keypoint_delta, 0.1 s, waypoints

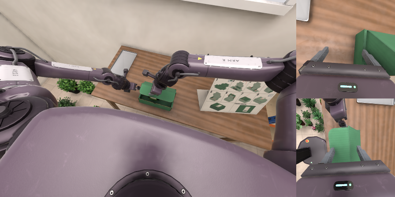R 27 525 310, -27 92 29, 29 -21 93, 72. L -108 658 392, 29 88 37, 94 -18 -30, 110. Base. Camera 1557, 0 91 41, 100 0 0

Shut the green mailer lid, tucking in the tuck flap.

R500520490499501496501499504 L501505499495505502493497501 B501500500
